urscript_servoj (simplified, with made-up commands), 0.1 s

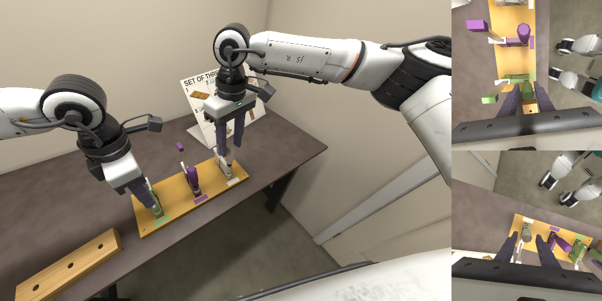R joints 100 28 -90 93 -81 95 -144, 471 -105 1007, -1 0 -100, -49 87 0, 50. L joints 101 40 -95 117 -82 88 12, 385 139 969, 0 1 -100, -90 -43 0, 39. Torso joints 366. Base. Camera 149 -18 1337, 68 -15 -72, -22 -97 0
right: servoj([1.7401, 0.4846, -1.5625, 1.6163, -1.4126, 1.6545, -2.5103])
right: rq_move(156)
left: servoj([1.7596, 0.6939, -1.6606, 2.0392, -1.4266, 1.5404, 0.2108])
left: rq_move(177)
set_torso([0.366])
set_base([0.000, 0.000, 0.0000])

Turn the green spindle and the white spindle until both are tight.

right: servoj([1.6967, 0.4977, -1.5835, 1.6428, -1.4581, 1.6049, -2.5045])
left: servoj([1.7869, 0.6930, -1.6913, 2.0377, -1.4107, 1.5186, 0.6933])
